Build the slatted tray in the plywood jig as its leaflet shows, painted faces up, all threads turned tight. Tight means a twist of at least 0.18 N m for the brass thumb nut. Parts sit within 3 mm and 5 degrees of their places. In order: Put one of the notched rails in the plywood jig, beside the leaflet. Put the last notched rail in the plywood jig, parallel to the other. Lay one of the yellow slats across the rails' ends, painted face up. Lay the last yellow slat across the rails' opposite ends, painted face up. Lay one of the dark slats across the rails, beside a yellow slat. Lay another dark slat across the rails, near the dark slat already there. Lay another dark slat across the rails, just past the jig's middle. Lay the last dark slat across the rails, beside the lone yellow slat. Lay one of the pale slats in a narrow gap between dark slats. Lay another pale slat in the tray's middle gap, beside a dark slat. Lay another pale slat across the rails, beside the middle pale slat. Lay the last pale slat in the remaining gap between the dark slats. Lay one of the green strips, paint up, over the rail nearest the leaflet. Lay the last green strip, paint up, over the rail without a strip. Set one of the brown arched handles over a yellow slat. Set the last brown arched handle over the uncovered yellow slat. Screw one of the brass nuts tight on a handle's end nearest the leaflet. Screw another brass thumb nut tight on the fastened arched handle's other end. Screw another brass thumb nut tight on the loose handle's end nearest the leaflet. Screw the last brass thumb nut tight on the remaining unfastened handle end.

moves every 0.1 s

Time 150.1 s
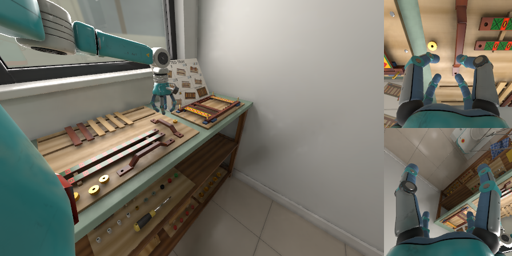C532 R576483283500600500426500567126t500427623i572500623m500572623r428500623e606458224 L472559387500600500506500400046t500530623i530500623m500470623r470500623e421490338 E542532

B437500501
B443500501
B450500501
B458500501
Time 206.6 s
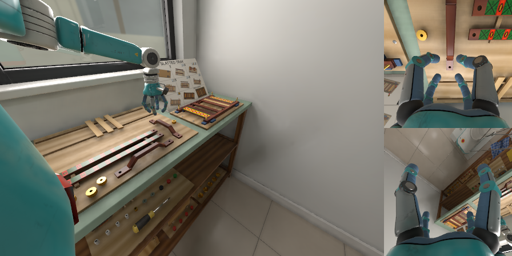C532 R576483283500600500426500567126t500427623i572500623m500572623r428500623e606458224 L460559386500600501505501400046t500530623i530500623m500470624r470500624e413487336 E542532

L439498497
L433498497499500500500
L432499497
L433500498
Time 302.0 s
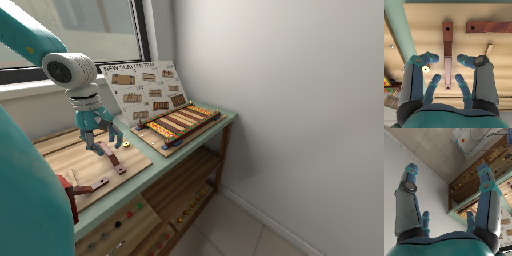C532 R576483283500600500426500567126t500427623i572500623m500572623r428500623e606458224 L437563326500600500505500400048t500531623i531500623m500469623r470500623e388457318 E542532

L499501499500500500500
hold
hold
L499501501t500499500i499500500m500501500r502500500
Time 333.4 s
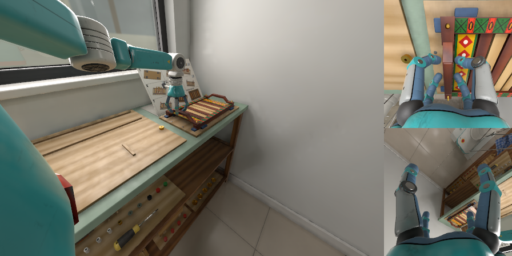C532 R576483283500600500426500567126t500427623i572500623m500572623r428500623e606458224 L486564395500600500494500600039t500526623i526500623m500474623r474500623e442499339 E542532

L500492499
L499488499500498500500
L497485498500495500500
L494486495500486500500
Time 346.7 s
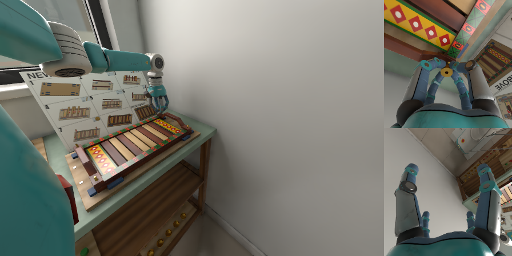C532 R576483283500600500426500567126t500427623i572500623m500572623r428500623e606458224 L464564398500600500415500447017t500512621i515500622m500482621r485500622e426502336 E542532

Li481497489r519497489
L498503499i481497489r519497489
L498498499i481497489r519497489
L498493499i481497489r519497489
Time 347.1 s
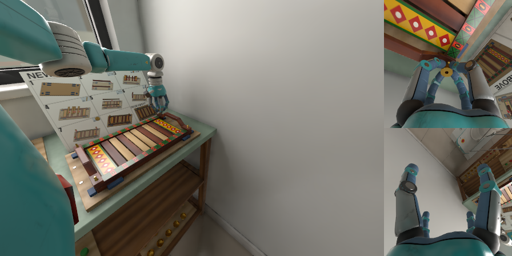C532 R576483283500600500426500567126t500427623i572500623m500572623r428500623e606458224 L463564397500600500415500447017t500512621i515500622m500482621r485500622e426501336 E542532

L499491499i481497489r519497488
L500490499i481497489r519497488
L500493499i481497489r519497488
Li481497489r519497489
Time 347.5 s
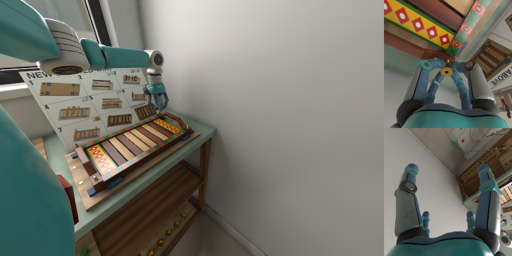C532 R576483283500600500426500567126t500427623i572500623m500572623r428500623e606458224 L463561397500600500415500447017t500512621i515500622m500482621r485500622e425500336 E542532

Li481497489r519497489
Li481497489r519497489
Li481497489r519497489
L499501500i481497489r519497489
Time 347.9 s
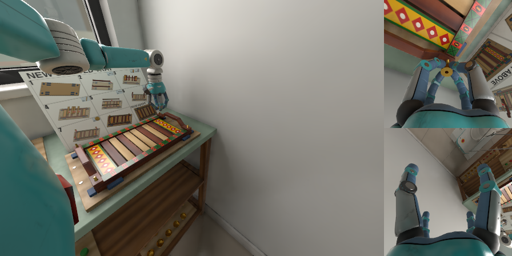C532 R576483283500600500426500567126t500427623i572500623m500572623r428500623e606458224 L463561397500600500415500447017t500512621i515500622m500482621r485500622e425500336 E542532

L499503500i481497489r519497489
L499504500i481497489r519497489
L500504500i481497489r519497489
L500504501i481497489r519497489
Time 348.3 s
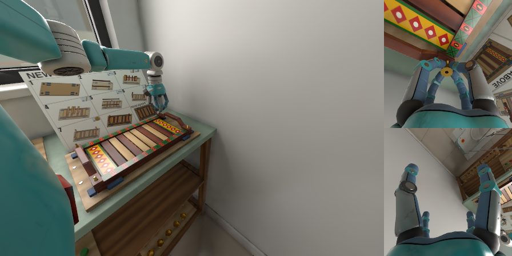C532 R576483283500600500426500567126t500427623i572500623m500572623r428500623e606458224 L463563398500600500415500447017t500512621i515500622m500482621r485500622e426501336 E542532

Li481497489r519497489
L498499500i481497489r519497489
L497499499i481497489m501519489r519497489
L497499498i481497489m501519489r519497489
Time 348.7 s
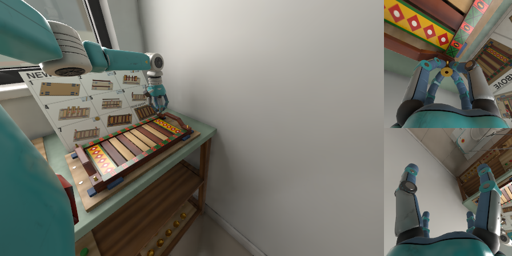C532 R576483283500600500426500567126t500427623i572500623m500572623r428500623e606458224 L463564398500600500415500447017t500512621i515500622m500482621r485500622e426501336 E542532

L499499497i481497489m501519489r519497489
L501499497i481497489m501519489r519497489
L502499498i481497489m501519489r519497489
L502500499i481497489m501519489r519497489
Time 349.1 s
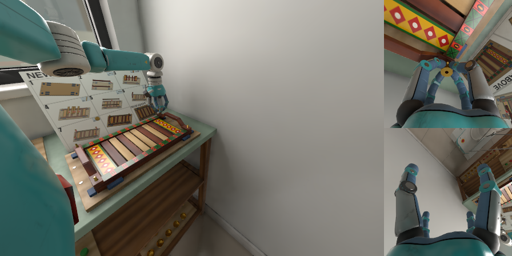C532 R576483283500600500426500567126t500427623i572500623m500572623r428500623e606458224 L463564397500600500415500447017t500512621i515500622m500482621r485500622e425501335 E542532

L501500501i481497489m501519489r519497489
L500500502i481497489m501519489r519497489
L499501501i481497489m501519489r519497489
L498502499i481497489m501519489r519497489
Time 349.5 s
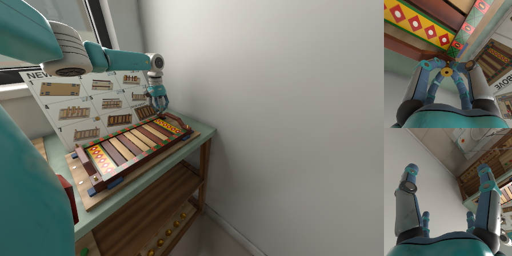C532 R576483283500600500426500567126t500427623i572500623m500572623r428500623e606458224 L463564398500600500415500447017t500512621i515500622m500482621r485500622e426501336 E542532

L498504499i481497489m501519489r519497489
L498505499i481497489m501519489r519497489
L498505499i481497489m501519489r519497489
L499499500i481497489r519497489
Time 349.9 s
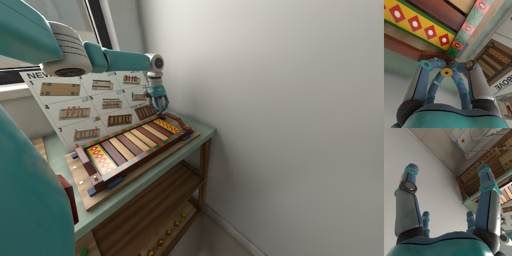C532 R576483283500600500426500567126t500427623i572500623m500572623r428500623e606458224 L463564398500600500415500447017t500512621i515500622m500482621r485500622e426501336 E542532

Li481496490r519497490
Li481496489r519496489
Li481496489r519496489
Li481496489r519496489
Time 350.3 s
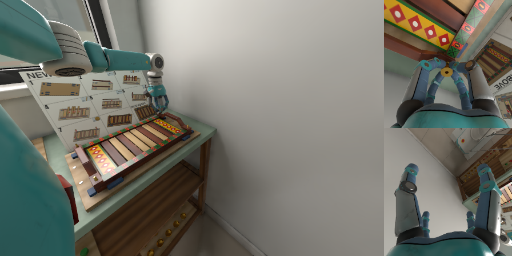C532 R576483283500600500426500567126t500427623i572500623m500572623r428500623e606458224 L463564398500600500415500447017t500512621i515500622m500482621r485500622e426501336 E542532

Li481496489r519496489
L498499499i481496489r519496489
L497498498i481496489r519496489
L497496498i481496489m501520489r519496489
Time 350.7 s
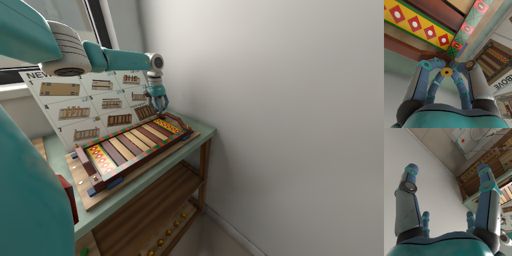C532 R576483283500600500426500567126t500427623i572500623m500572623r428500623e606458224 L463564397500600500415500447017t500512621i515500622m500482621r485500622e425501335 E542532

L499493499i481496489m501520489r519496489
L500492499i481496489r519496489
Li481496489r519496489
Li481496489r519496489
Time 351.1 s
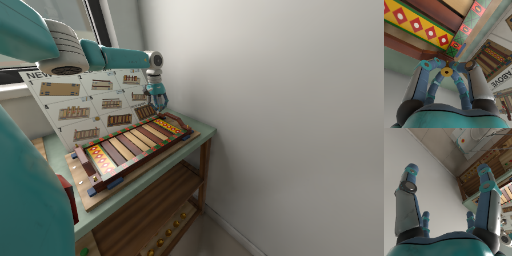C532 R576483283500600500426500567126t500427623i572500623m500572623r428500623e606458224 L463562397500600500415500447017t500512621i515500622m500482621r485500622e424500336 E542532

Li481496489m501520489r519496489
Li481496489m501520489r519496489
L500499500i481496489m501520489r519496489
L501500500i481496489m501520489r519496489
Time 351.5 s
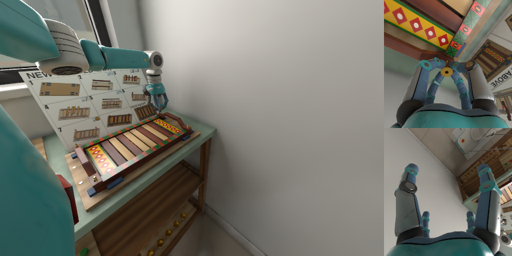C532 R576483283500600500426500567126t500427623i572500623m500572623r428500623e606458224 L463562397500600500415500447017t500512621i515500622m500482621r485500622e425500336 E542532

L502502500i481496489m501520489r519496489
L502503501i481496489m501520489r519496489
L501502501i481496489m501520489r519496489
L499500501i481496489m501520489r519496489
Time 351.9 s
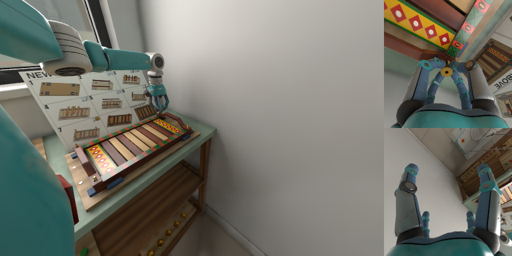C532 R576483283500600500426500567126t500427623i572500623m500572623r428500623e606458224 L463563398500600500415500447017t500512621i515500622m500482621r485500622e426501336 E542532

L497499499i481496489m501520489r519496489
L497498497i481496489m501520489r519496489
L498498497i481496489m501520489r519496489
L500499497i481496489m501520489r519496489
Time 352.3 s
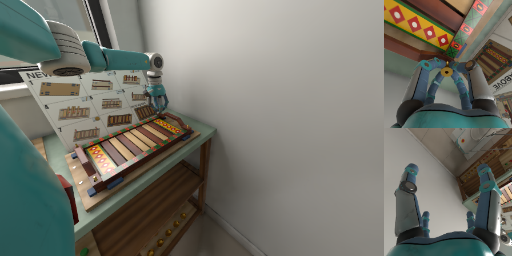C532 R576483283500600500426500567126t500427623i572500623m500572623r428500623e606458224 L463563397500600500415500447017t500512621i515500622m500482621r485500622e425501335 E542532

L502499498i481496489m501520489r519496489
L503499499i481496489m501520489r519496489
L502499501i481496489m501520489r519496489
L500499502i481496489m501520489r519496489
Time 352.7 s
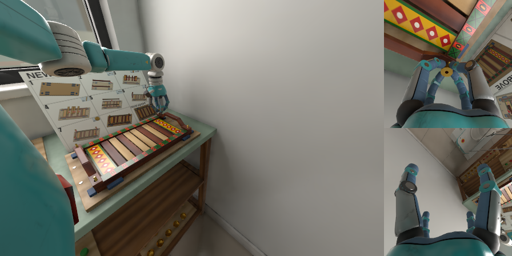C532 R576483283500600500426500567126t500427623i572500623m500572623r428500623e606458224 L464564397500600500415500447017t500512621i515500622m500482621r485500622e426501336 E542532

L499500501i481496489m501520489r519496489
L498501499i481496489m501520489r519496489
L498502498i481496489m501520489r519496489
L498504499i481496489m501520489r519496489
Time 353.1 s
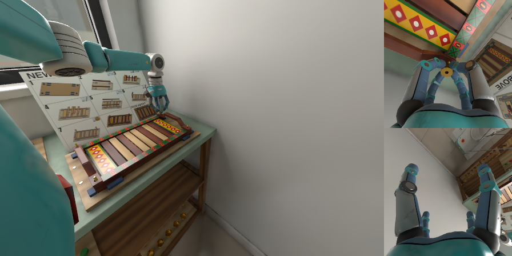C532 R576483283500600500426500567126t500427623i572500623m500572623r428500623e606458224 L464564398500600500415500447017t500512621i515500622m500482621r485500622e426501336 E542532

L498505499i481496489m501520489r519496489
Li481496489m501520489r519496489
Li481496489r519496489
L499499500500500500500i481496490m501519490r519496490
